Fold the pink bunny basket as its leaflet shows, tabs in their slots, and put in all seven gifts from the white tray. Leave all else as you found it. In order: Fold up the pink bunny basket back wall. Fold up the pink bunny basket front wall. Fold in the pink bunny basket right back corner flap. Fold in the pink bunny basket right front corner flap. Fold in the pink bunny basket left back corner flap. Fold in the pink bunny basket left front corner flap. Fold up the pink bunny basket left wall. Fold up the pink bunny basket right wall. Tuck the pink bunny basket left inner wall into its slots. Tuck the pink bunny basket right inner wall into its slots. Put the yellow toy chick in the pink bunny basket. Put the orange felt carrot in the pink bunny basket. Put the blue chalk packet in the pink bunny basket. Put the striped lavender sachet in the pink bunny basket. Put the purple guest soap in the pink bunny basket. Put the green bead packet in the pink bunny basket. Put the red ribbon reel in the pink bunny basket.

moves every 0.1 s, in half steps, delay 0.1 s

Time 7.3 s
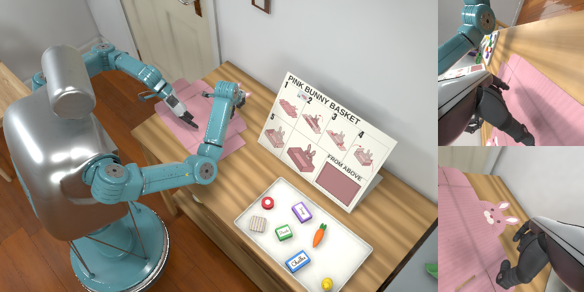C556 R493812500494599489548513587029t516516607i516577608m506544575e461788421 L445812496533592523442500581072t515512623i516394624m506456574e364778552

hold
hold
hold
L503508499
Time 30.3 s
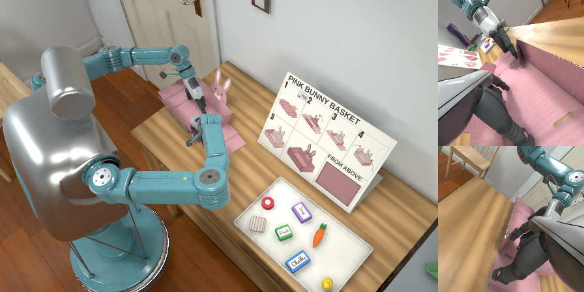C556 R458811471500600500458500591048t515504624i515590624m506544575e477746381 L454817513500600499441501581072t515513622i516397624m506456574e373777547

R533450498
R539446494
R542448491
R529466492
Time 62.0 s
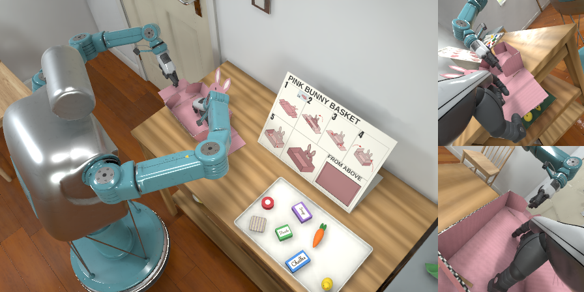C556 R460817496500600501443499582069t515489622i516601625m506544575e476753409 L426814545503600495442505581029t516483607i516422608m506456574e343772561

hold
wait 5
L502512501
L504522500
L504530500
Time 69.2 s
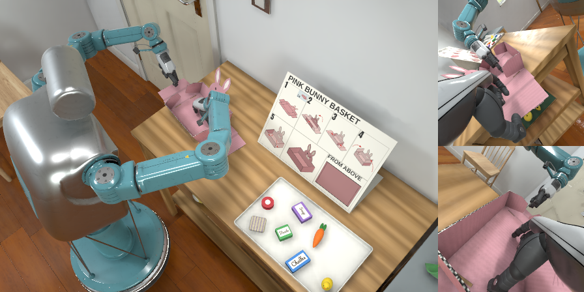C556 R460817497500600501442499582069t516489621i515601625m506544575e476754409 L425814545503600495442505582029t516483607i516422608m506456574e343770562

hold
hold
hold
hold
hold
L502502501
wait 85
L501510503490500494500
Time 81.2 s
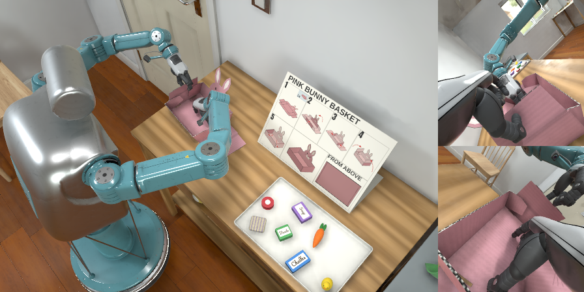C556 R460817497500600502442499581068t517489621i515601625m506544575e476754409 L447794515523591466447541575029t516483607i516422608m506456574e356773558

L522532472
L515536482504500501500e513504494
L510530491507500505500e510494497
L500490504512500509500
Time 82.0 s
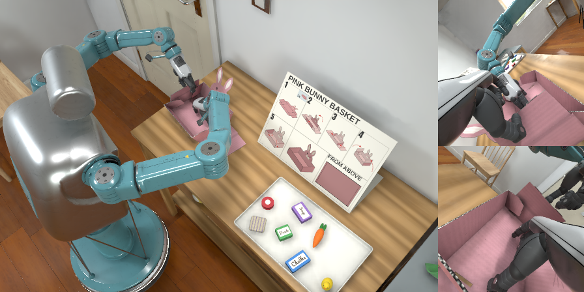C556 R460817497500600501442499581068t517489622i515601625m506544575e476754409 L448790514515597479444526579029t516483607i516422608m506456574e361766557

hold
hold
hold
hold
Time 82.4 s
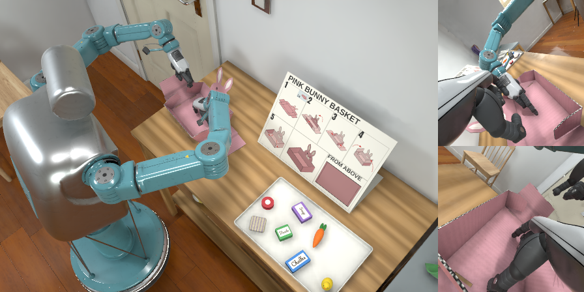C556 R460817497500600501442499581068t517489622i515601625m506544575e476754409 L446787516512598483443521580029t516483607i516422608m506456574e361762558

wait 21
Ri500489502
hold
hold
hold
hold
hold
hold
hold
hold
hold
Ri501489502
hold
Rt501503500
hold
hold
hold
hold
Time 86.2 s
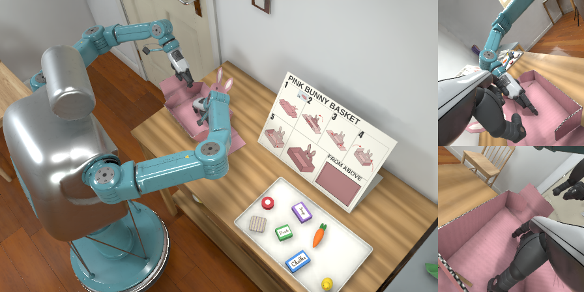C556 R460817497500600502442499582068t516489622i515600625m506544575e476754409 L446787516512598483443521580029t516483607i516422608m506456574e361762558

Rt502503501
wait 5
Lt500500501i500500501
Lt501503507i499495508
Lt501511514i498485515
Lt500521515i499477514
Lt498525509
Lt500517503i501492502
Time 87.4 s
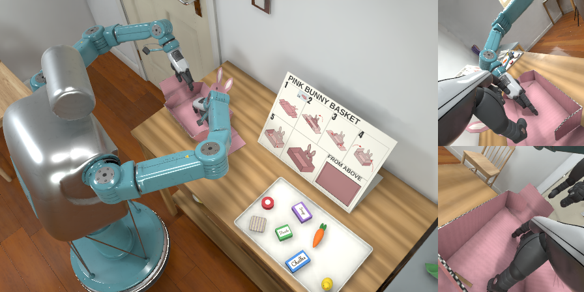C556 R460817497500600501442499581068t517489622i515600625m506544575e476754409 L446787516512598483443521580048t517494620i514406623m506456574e361762558

Lt499509499i501495499
hold
hold
Li500499500
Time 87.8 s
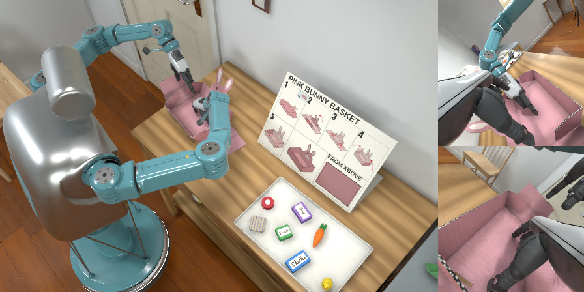C556 R460817497500600501442499581068t517489622i515600625m506544575e476754409 L446787516512598483443521580071t516512623i515395624m506456574e361762558

hold
hold
hold
hold
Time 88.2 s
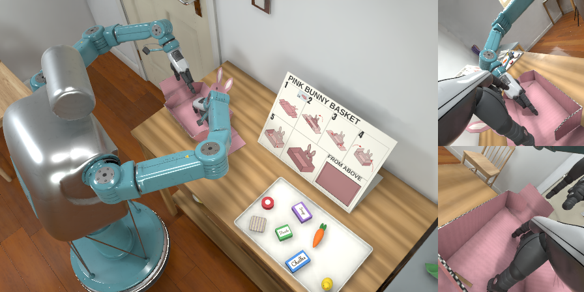C556 R460817497500600501442499582068t516489622i515600625m506544575e476754409 L446787516512598483443521580072t515512623i515394624m506456574e361762558

hold
Rt501503501
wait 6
R503482493t499514504i500488503
R504440491t499516502i500487499
R505406493t499516495i500491494e501448486
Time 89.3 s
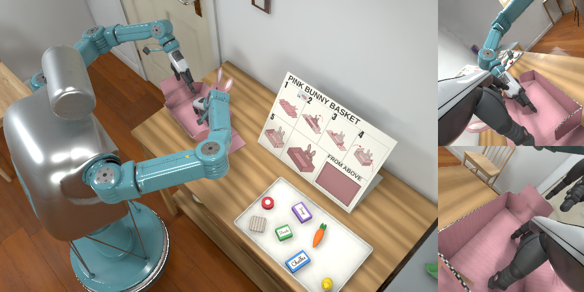C556 R460815496500600500442500582057t516496624i515592627m506544575e476753408 L446788516512598483443521580072t515512623i515394624m506456574e361762558

R508404486t499509492i499496491e500448483
R528434461502500501500t500508486i500494485e505470455
R546466436503500503500i500494488e508492435
R556488421503500503500t500505491i500497492
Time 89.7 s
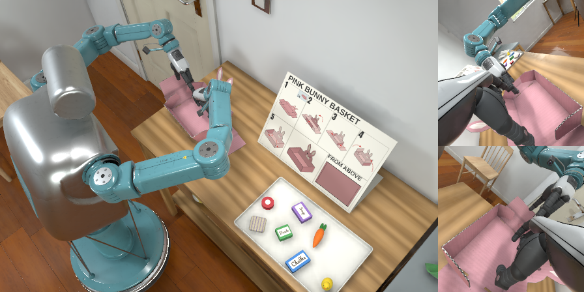C556 R464798490500600501442499582036t516511614i515581614m506544575e476744403 L446787517512598483443521580072t515512623i515394624m506456574e361762558

R557500419503500503500t500502497i500501501 L501504496502500501500
R559512420t500509497i501494500m500500498 L511520483510500506500
R558524424501500503500t500502498i500498498m500500499e497518437 L522538466520500514500
R551544430t500503499i500496498e496522449 L526558461523500518500
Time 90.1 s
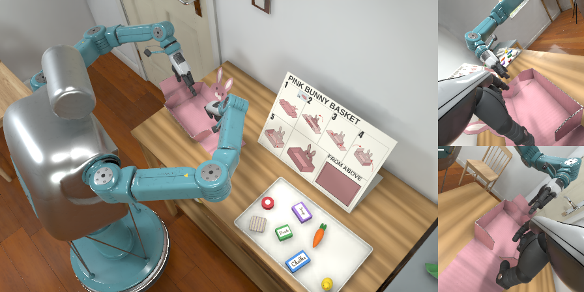C556 R476798473498600504442496582027t516518608i516577610m506544574e477747386 L447790514509599488443515581072t515512623i515394624m506456574e363762557

R542562441t501507498i501493497m500500497e496530462 L521574467520500514500
R532570457500500500500t500499499i500501499m500500501e497532475 L511586483512500507500
R525570469e497530486 L502590494
R513564484500500500500t500495500e499526497 L500580500
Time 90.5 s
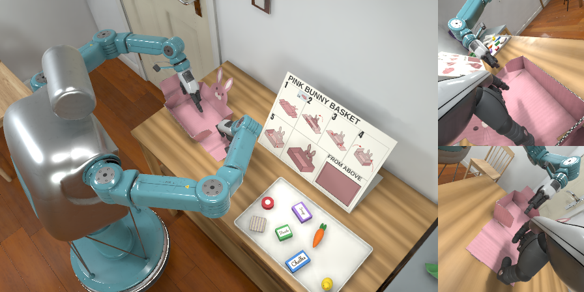C556 R485811462497600504442495582023t516520606i516574608m506544573e476753377 L451806509500600500442500582072t515512623i515394624m506456574e372763552

R503552497 L500564500
R499530502 L500546500500500500500
L500532500
L500520500
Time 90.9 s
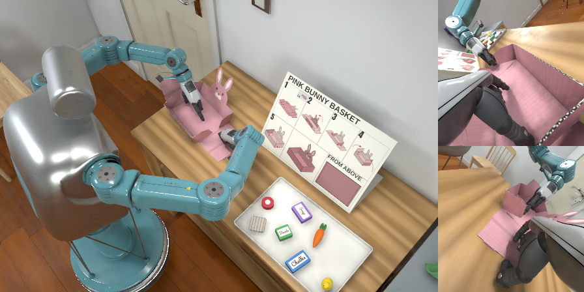C556 R485820460497600504442495581028t516517607i516577608m506544574e476757377 L451817509500600500442501582073t515513622i515394624m506456574e371770551

Lt500499501
Lt500498501
hold
hold
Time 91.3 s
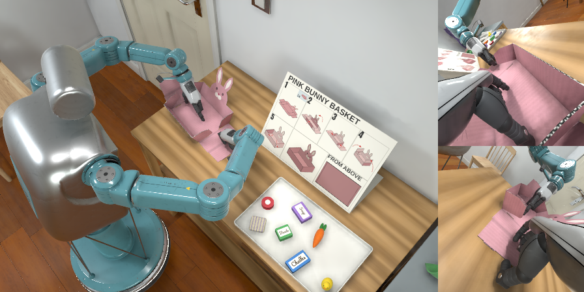C556 R485820460497600504442495581028t516517607i516577608m506544574e476757378 L451818509501600500442501582074t515514622i515395624m506456574e371770551

Lt500497501
Lt500496501
R502498501
hold
Lt500495501
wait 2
Lt500495501i501499500
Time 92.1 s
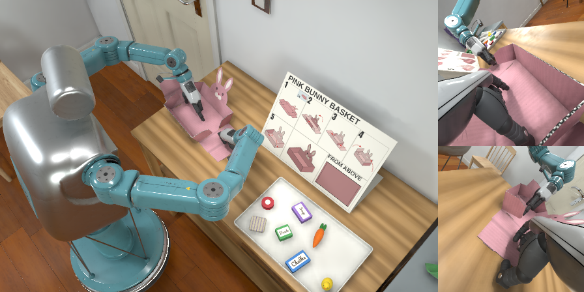C556 R485819460497600504442495581028t516517607i516577608m506544574e476757377 L451818509501600500442500582073t515513622i515394624m506456574e371770551

Lt499495501
Lt499494501
hold
Li500501500
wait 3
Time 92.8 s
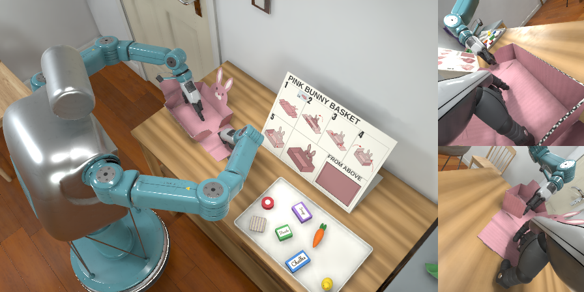C556 R485819460497600504442495581028t516517607i516577608m506544574e476757377 L451817509501600500442500582072t516512622i516395624m506456574e371770551

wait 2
R499510504
R496518505
R495516507
R497506507 Li499500500
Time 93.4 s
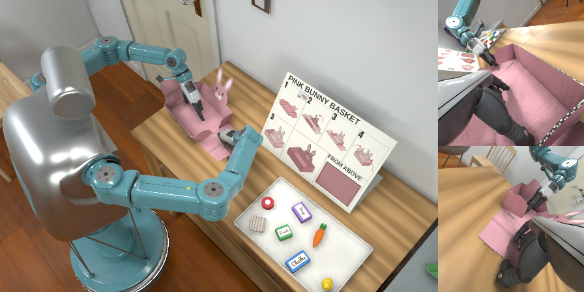C556 R485821461497600504442495582028t516517607i516577608m506544574e476758378 L451817509501600500442500582072t516512622i516395624m506456574e371770551

R495506509
R495506509
R497504507 Lt499495501
R498500506501498503500
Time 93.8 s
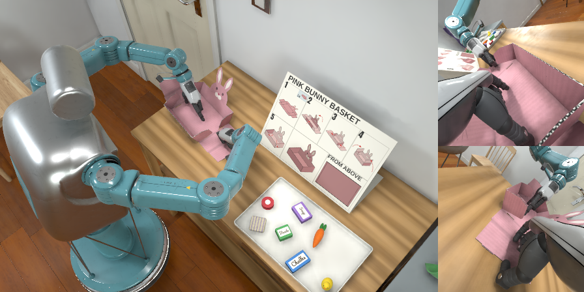C556 R484821462498600504442495582029t516516607i516577608m506544574e476758379 L451818509500600501442500582072t515512622i515394623m506456574e371770551

R499494504506498507500 Li500501500
R499484504513500511500
R499472504519500516500
R498464506525500518500t499502499
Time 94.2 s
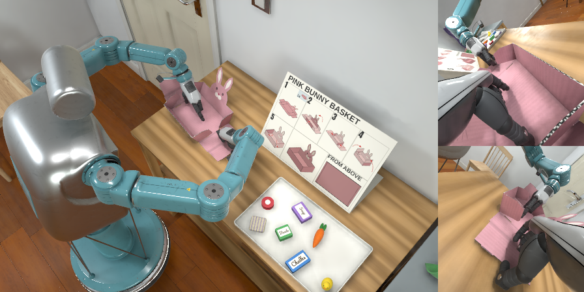C556 R484819463492599510443487581031t516515608i516577608m506544574e476759378 L451818509501600500442500582072t515513622i515395624m506456574e371770551

R495458509527500519500 Lt498494501
R494454510527500519500t499503499
R490450515525498518500e497504490 Li501499500
R488450521521500517500t500502499e499506497
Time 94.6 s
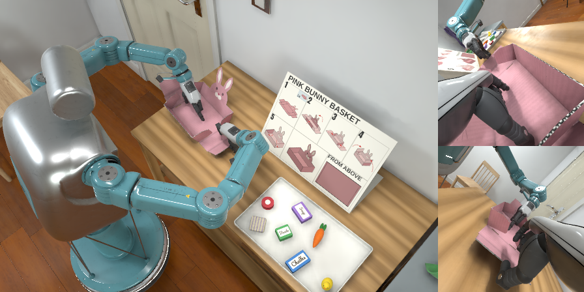C556 R482809464480594528446465576029t516516607i516577608m506544574e475762373 L451817509501600500442500581072t515512622i515395624m506456574e371770551

R482452530515500512500t500502499e500508504 Li501499499
R477458536
R473462543
R469466546499500497500
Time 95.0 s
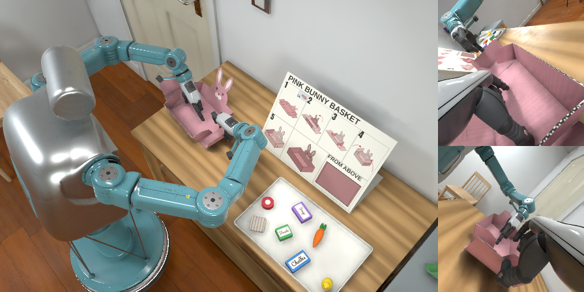C556 R477799471474589536448455573027t516518606i516577608m506544574e475762374 L451817509500600500442500581072t515512623i515394624m506456574e371770551

R465474551495500496500t500499500 Li500500499
R463482556493500495500
R462490558
R464498555t500499500e506490541
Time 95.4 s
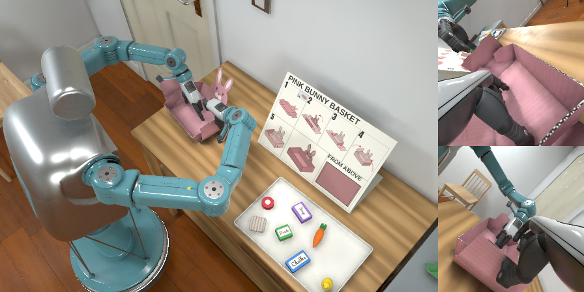C556 R470794482476591533447459574028t516518606i516577608m506544574e477759381 L451817509501600500442500581072t515512623i515395624m506456574e371770551

R465508551e504494540 Li500499499
R469516548t501499500
R475526537t501499500 Li500498499
R482532530 Li500498498
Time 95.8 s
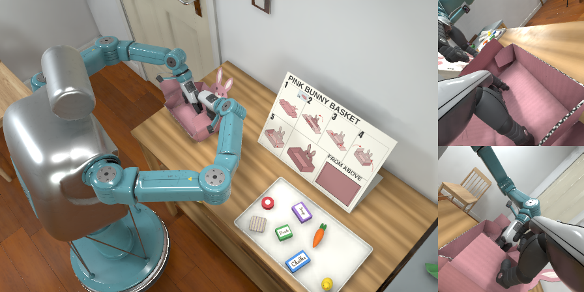C556 R462795492476591533447460574028t516517606i516577608m506544574e477758390 L451817509501600500442500581072t515512623i515395624m506456574e371770551

R488536521496500499500t500498500
R496528511493502495500 Li501497498
R509484493488504491500 Li501496498
R522438476483510489500t500499500e504430484
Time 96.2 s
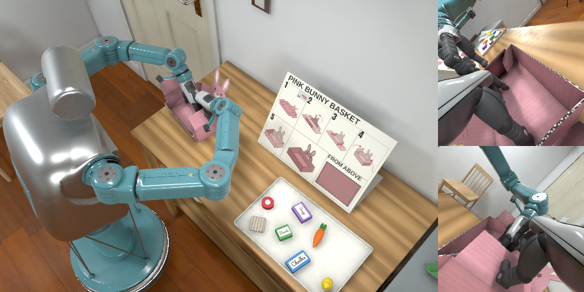C556 R460800495479593530446464576029t516516607i516577608m506544574e477760394 L451817509500600500442500581072t515512623i515394624m506456574e371770551

R531430465483520489500e500420461 Li500496498
R532446457486528492500e496434449
R527472448487532495500 Li500496497
R518490443487534495500t500501500
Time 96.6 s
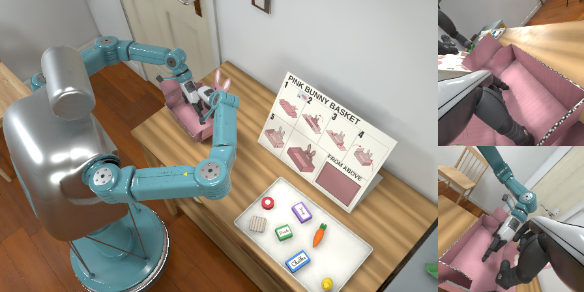C556 R466788487489597521457476587030t516516607i516577608m506544574e477746388 L451818509500600501442500581072t515512623i515394623m506456574e371770551

R512500440487534495500 Li500495497
R511500444488532498500
R507502466492522499500
R504502489
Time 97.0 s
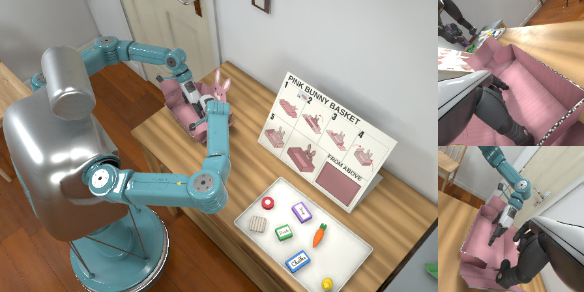C556 R469787474497599515479485597029t516517607i516577608m506544574e475739375 L451818509500600501442500581072t515512623i515393623m506456574e371770551

hold
hold
R502502501 Lt499496500
Li501495497
R502504501
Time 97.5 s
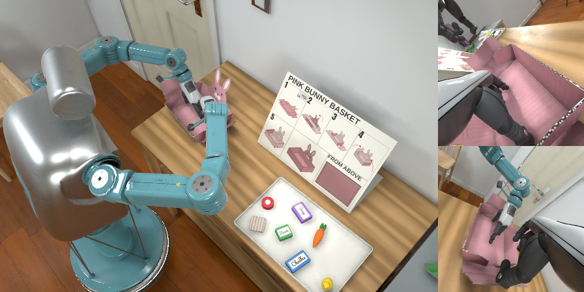C556 R469787474497599514481486597029t516517607i516577608m506544574e474738373 L451818509500600501442499581072t515512623i515393623m506456574e371770551

Lt498494501i500495497
Li500495497
R504502500 Lt499494501i500495497
Li500494497
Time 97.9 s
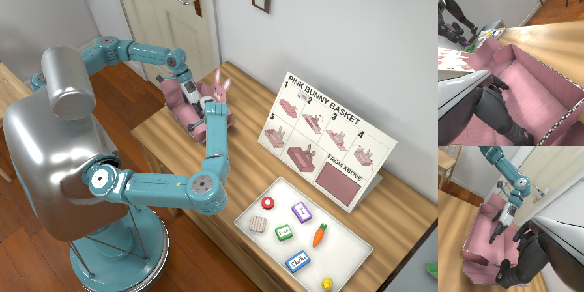C556 R469787474497599514480486597029t516517607i516577608m506544574e474738373 L451818509500600501442499581073t515512622i515393623m506456574e371770551

hold
hold
hold
hold
Li500495497
Li500495497
Li500495497
Li500495497
Li500495497
Li500495497
Li500495497
Li500495497
Li500495497
Li500495497
Li500495497
Li500495497
Li500495497
Li500495497
Li500495497
Li500495497
Lt498494501i500495497
Li500495497
Li500495497
Li500495497
Li500495497
Li500495497
Li500495497
Li500495497
Li500495497
Li500495497
Li500495497
Lt499494501i500495497
Li500495497
Li500495497
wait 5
Li501495497
Li501496497
hold
hold
Li500495497
Li500495497
Li500495497
Li500495497
Li500495497
Li500495497
Li500495497
Li500495497
Li500495497
Li500495497
Li500495497
Li500495497
Li500495497
Li500495497
Li500495497
Li500495497
Li500495497
Li500495497
Li500495497
Li500495497
Li500495497
Li500495497
Li500495497
Li500495497
Li500495497
Li500495497
Li500495497
Li500495497
Rt500499501i500502501m500500501 Li500495497
Rt501490508i500512504m499504512 Li500495497
Rt501475512i501533505m498524533 Li500495497
Rt500461506i503543500m498564537 Li500495497
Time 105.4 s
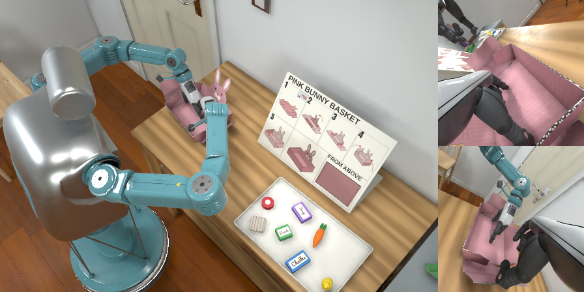C556 R469787474497599514480486597033t516514609i516581609m506544577e474739373 L451818509500600501442499581073t515512622i515392623m506456574e371770551

Rt498458493i505538495m499578521 Li500495497
Rt497471488m500559502 Li500495497
Rt499485490i503509496 Li500495497
Rm500511495 Li500495497
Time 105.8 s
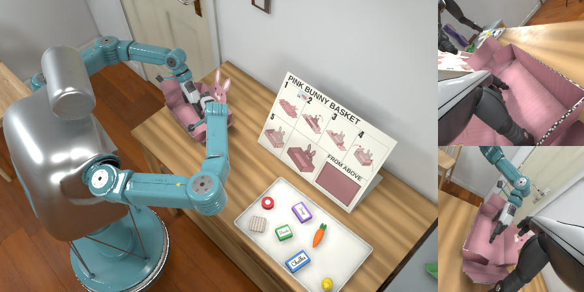C556 R469787474497599514480486597096t514470613i520627609m504619613e474739373 L451818509500600501442499581073t515512622i515392623m506456574e371770551

Rm500506497 Li500495497
Rt500499499 Li500495497
Ri502495505m500495506 Li500495497
Ri501495505m500496506 Li500495497
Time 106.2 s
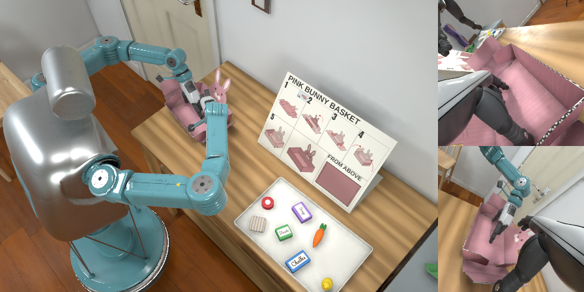C556 R469787474497599514480486597096t515464607i521630607m504630608e474739373 L451818509500600501442499581073t515512622i515392623m506456574e371770551

Ri501489508m500498505 Li500495497
Ri500485507m500503501 Li500495497
Ri500485507m500504500 Li500495497
Ri500485506m500505500 Li500495497
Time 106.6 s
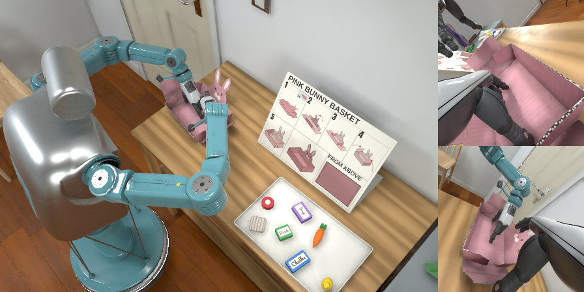C556 R469787474497599514480486597096t515463606i523619615m504628614e474739373 L451818509500600501442499581073t515512622i515392623m506456574e371770551

Ri500487505m500505499 Li500495497
Ri500487504m500505499 Li500495497
Ri499487503m500506498 Li500495497
Ri499487503m500505498 Li500495497
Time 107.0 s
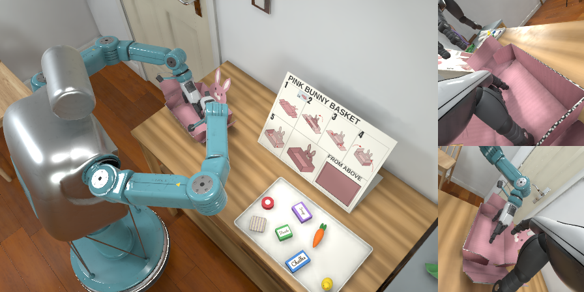C556 R469787474497599514480486597096t515463606i522601622m504634613e474739373 L451818509500600501442499581073t515512622i515392623m506456574e371770551

Ri499488502m500505498 Li500495497
Ri499488502m500505498 Li500495497
Rm500505498 Li500495497
Ri500495500m500505497 Li500495497
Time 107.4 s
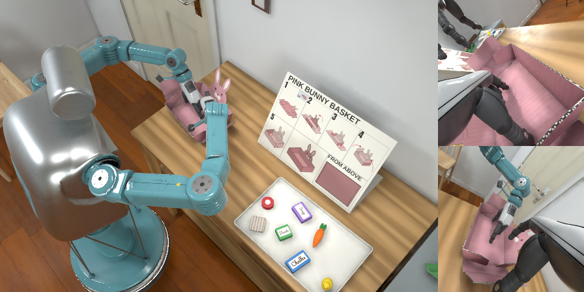C556 R469787474497599514480486597096t515463606i521585625m504641611e474739373 L451818509500600501442499581073t515512622i515392623m506456574e371770551

Rm500505497 Li500495497
R499504502500506500500m500505496 Li500495497
R496510505500520500500m500505496e496480500 Li500495497
R495516509500532500500m500505496 Li500495497
